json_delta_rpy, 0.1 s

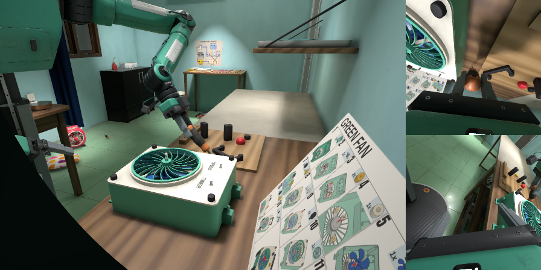R 268 -3 863, -13 81 -57, 60 52 61, 110. L 463 337 886, 59 4 -80, -29 94 -16, 32. Base. Camera 894 -204 1153, -53 76 -37, 82 57 -1

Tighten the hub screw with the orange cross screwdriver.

{"left": {"grip": 0.20}}
